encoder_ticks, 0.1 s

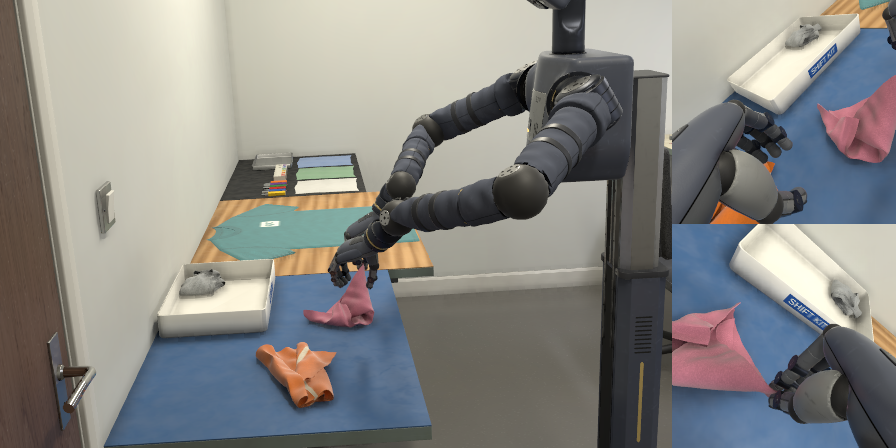R joints 63 35 -96 103 23 -69 88, 531 -106 112, 2 0 -100, 100 -4 2, 0, tips 14 39 126, 20 50 126, 4 48 125, -13 47 122, -28 48 109. L joints 61 53 -87 101 55 -27 36, 543 140 157, 1 -29 -96, -88 46 -15, 40, tips 15 -19 124, 21 -74 126, 4 -74 126, -13 -75 121, -28 -77 109. Torso joints 822. Base. Camera 556 1844 748, 2 -97 -26, -100 0 -6
2768,2444,953,3225,2312,1258,3051,0,14,39,126,20,50,126,4,48,125,-13,47,122,-28,48,109,2737,2649,1060,3203,2678,1737,2462,40,15,-19,124,21,-74,126,4,-74,126,-13,-75,121,-28,-77,109,822,0,0,2048

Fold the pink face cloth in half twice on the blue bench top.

2806,2455,972,3265,2337,1229,3030,0,17,62,117,20,38,121,5,43,123,-13,47,122,-28,49,109,2725,2667,1068,3196,2750,1785,2475,40,15,-19,124,21,-75,125,4,-74,125,-13,-75,122,-28,-77,109,823,0,0,2048
